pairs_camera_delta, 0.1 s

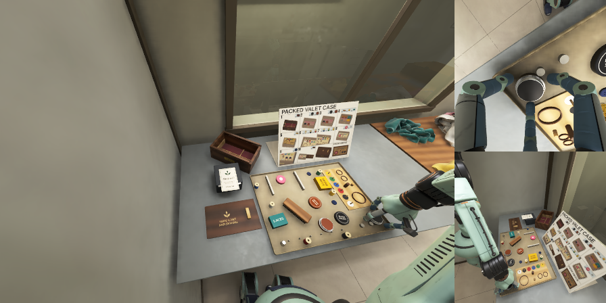R 610 269 621, -1 66 75, -63 -59 51, 64, tips 0 -40 146, 34 20 147, -35 20 147. Base. Camera 665, 0 -66 -75

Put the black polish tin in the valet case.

position x=+0 y=+0 z=+0 grip=-6 thumb thumb_x=+0 thumb_y=+5 thumb_z=+0 index index_x=-4 index_y=-3 index_z=+0 middle middle_x=+5 middle_y=-3 middle_z=+0 | base forward=+0 left=+0 turn_left=+0.0
